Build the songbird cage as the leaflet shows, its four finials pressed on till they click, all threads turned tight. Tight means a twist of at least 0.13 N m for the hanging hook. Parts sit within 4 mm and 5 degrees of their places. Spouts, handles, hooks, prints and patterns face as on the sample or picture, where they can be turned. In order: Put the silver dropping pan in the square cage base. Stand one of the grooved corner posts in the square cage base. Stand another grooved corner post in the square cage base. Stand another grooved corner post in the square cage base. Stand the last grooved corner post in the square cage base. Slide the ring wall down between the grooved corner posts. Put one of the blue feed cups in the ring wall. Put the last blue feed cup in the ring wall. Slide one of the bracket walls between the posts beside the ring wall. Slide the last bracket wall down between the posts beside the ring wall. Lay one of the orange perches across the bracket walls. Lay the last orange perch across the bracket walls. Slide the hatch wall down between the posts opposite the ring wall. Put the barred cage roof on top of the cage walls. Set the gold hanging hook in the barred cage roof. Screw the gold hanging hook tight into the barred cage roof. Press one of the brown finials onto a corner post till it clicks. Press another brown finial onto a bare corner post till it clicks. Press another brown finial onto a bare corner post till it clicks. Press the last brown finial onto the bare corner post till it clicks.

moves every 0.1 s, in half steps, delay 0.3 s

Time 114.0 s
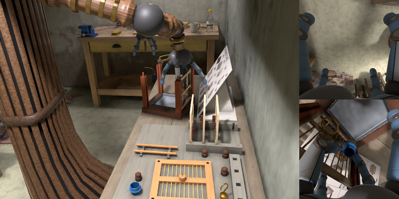C527 R535635565510599498537498593026t500477678i616500677m500523678r385500677e495538470 L482645767500600500562500421195t500610679i610500679m500390679r390500679e467557664

R497510496
hold
R498502498
hold
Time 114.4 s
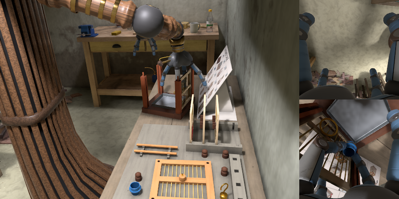C527 R535638565510599498537498593026t500477678i616500677m500523678r385500677e495539471 L482645767500600500562500421195t500610679i610500679m500390679r390500679e467557664

hold
R498498498
hold
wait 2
Rm501489495
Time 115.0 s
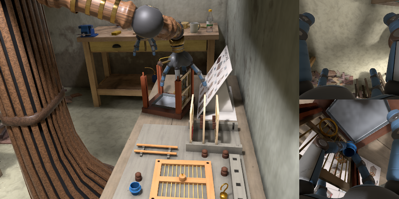C527 R535638565510599498537498593026t500477678i616500677m500523678r385500677e495539471 L482645767500600500562500421195t500610679i610500679m500390679r390500679e467557664

Rt500503499m501495498
R499502496t500499500m499500500
Rm500501500
Rt500498500m500502500
R498502498t500498500m500502500
Rt500496500m500503500
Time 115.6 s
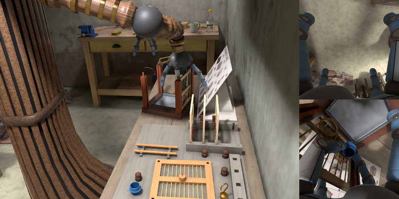C527 R535638565510599498537498593028t500476678i616500677m500524679r385500677e495539471 L481645767500600500562500421195t500610679i610500679m500390679r390500679e467557664

Rt500492500i514500493m500508500r486500493
Rt500492500i517500491m500509500r483500491
Rt500496500i517500490m500505500r483500490
Ri516500489r484500489
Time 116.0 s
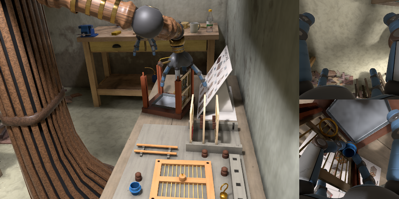C527 R535638565510599498537498593034t500473678i616500677m500527679r384500677e495540471 L482645767500600500562500421195t500610679i610500679m500390679r390500679e467557664

Ri513500490r486500490
Ri509500493r490500492
Rt500501500i505500496
Rr498500498
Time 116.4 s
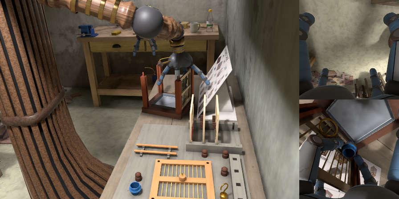C527 R535638565510599498537498593046t500467678i641500662m500533679r359500662e495540471 L482645767500600500562500421195t500610679i610500679m500390679r390500679e467557664

R498484498r496500496
R498462498r496500496
R497434496i501500499
R495412497r496500496e515456493
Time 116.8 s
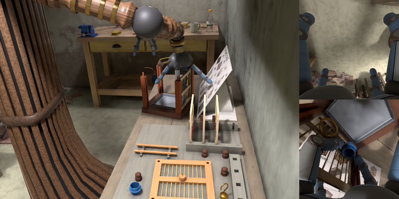C527 R535638565510599498537498593046t500468678i645500658m500533679r357500660e495539471 L482645767500600500562500421195t500610679i610500679m500390679r390500679e467557664

R494400489e515448485
R489400474e510452468
R480418447500502500500i502500498e505460448
R469442420
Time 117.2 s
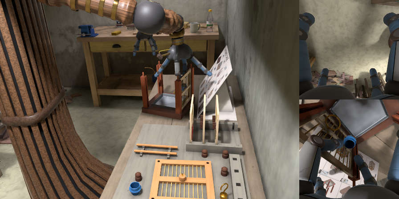C527 R535622565511599498537498593045t500468678i645500659m500533679r357500660e497531466 L482645767500600500562500421195t500610679i610500679m500390679r390500679e467557664

R462468403498504502500
R460486396498504502500e477494409
R460496394498504502500
R460500396498504502500
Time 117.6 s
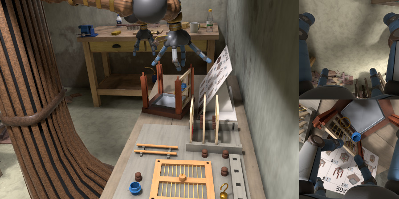C527 R530607552512599498538497593045t500468678i644500659m500533679r357500660e496525449 L482645767500600500562500421195t500610679i610500679m500390679r390500679e467557664

R458506396498504502500e459502410
R458510396e455498411
R460516398498504500500e449504414
R461528400e446506421
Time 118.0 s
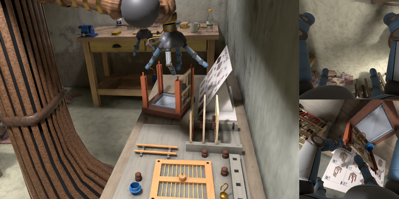C527 R522606530511599498541498591045t500468678i644500659m500533679r357500660e488524428 L482645767500600500562500421195t500610679i610500679m500390679r390500679e467557665

R461534401498504502500
R461536401
R461536401498504500500
R462536403e430504432
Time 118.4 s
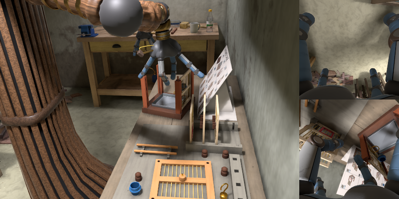C527 R512612505511599497543498590045t500468678i644500659m500533679r357500660e475525409 L481645767500600500562500421195t500610679i610500679m500390679r390500679e467557665

R462534403500504500500e429496436
R462534403e425492439
R461536401498504500500
R461536401498504500500
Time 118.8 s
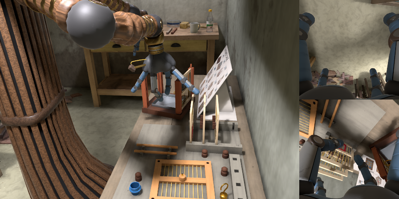C527 R504620484511599496545498589045t500468678i644500659m500533679r357500660e458526392 L481645767500600500562500421195t500610679i610500679m500390679r390500679e467557665

R462536403
R462536403498504500500
R462536403e424486461
R461536401500504500500e422482466
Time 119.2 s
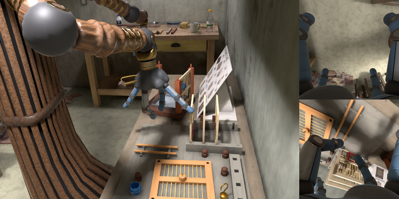C527 R497627466511599496547499588045t500468678i644500659m500533679r357500660e439525380 L481645767500600500562500421195t500610679i610500679m500390679r390500679e467557665

R463534401500504500500
R463534403500504500500
R462536403498504500500
R461536401498504500500
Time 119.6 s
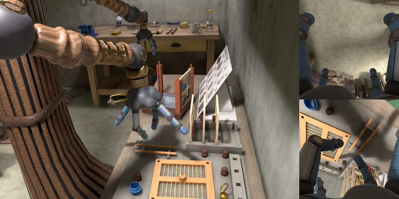C527 R488636442511599495549499587045t500468678i644500659m500533679r357500660e421522372 L481645767500600500562500421195t500610679i610500679m500390679r390500679e467557665

R462534407500504500500
R466534415500504500500
R474534436
R485534464e490506500
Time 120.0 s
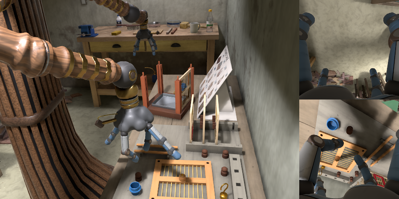C527 R481643423510599494552500586045t500468678i644500659m500533679r357500660e405519368 L481645767500600500562500421195t500610679i610500679m500390679r390500679e467557665

R493526487
hold
hold
hold
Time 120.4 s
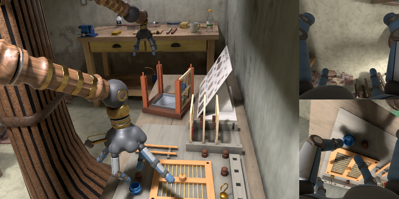C527 R477651412510599494553499585045t500468678i644500659m500533679r357500660e400520368 L481645766500600500562500421195t500610679i610500679m500390679r390500679e467557665

R498502498
R499520496
R501540494
R499546496
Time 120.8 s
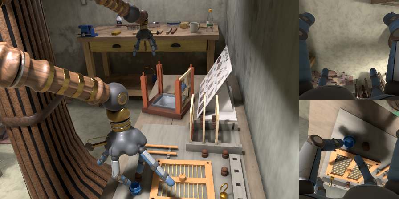C527 R477651412510599494553500585045t500468678i644500659m500533679r357500660e400520368 L481645767500600500562500421195t500610679i610500679m500390679r390500679e467557665

R500538498
R498520498
hold
R498500498
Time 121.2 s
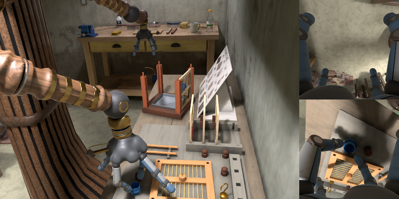C527 R477660411510599494553500585045t500468678i644500659m500533679r357500660e401526369 L482645766500600500562500421195t500610679i610500679m500390679r390500679e467557665

hold
R498500500t500501500i502500498m500498500r497500497
Rt500507500m500492500
Rt500511500m500489500
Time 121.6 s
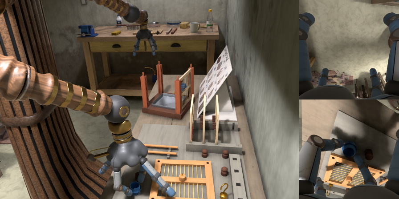C527 R477661411510599494553500585045t500468678i644500659m500533679r357500660e401527369 L481645767500600500562500421195t500610679i610500679m500390679r390500679e467557665

Rt500502499i502500498m500496498r497500497
Rt500500501i503500497m500499500r496500496
Rt500502499i503500498m500496498r496500497
Rt500506498i500500499m500492497r498500499
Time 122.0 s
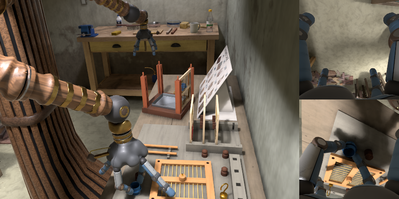C527 R477661411510599494553500585031t500475679i643500660m500526679r358500661e401527369 L481645767500600500562500421195t500610679i610500679m500390679r390500679e467557665

Rt500509496i495500504m500488495r504500503
Ri492500506r509500507
Ri492500506r510500507
Rt500507497i492500506r505500504
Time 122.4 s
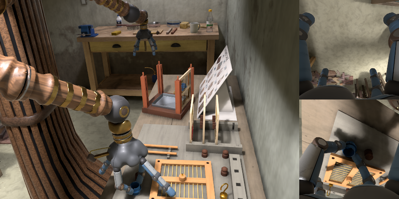C527 R477661411510599494553500585028t500476678i642500661m500524678r358500661e401527369 L481645767500600500562500421195t500610679i610500679m500390679r390500679e467557665

R498498498i492500505r501500501
Ri492500505r499500499
Ri492500505m501489495
R498496500i492500505
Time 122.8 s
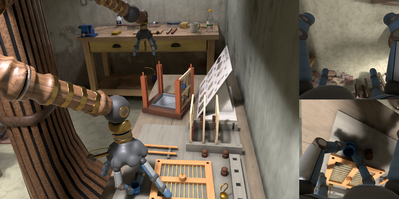C527 R477661411510599494553500585028t500476678i632500668m499524678r371500671e401527369 L481645767500600500562500421195t500610679i610500679m500390679r390500679e467557665

R500476500i491500505r504500502
R501456506r505500503
R511446535i495500502m500490495r506500503
R522446565i496500501r505500503
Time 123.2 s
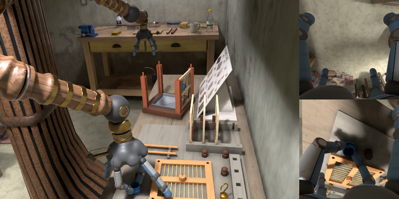C527 R477657411510599494553500585028t500476678i620500675m500524678r373500672e401526369 L482645766500600500562500421195t500610679i610500679m500390679r390500679e467557665

R528450584
R531454590r504500502
R533456591500502500500r502500501e572512517
R531456592e577514522
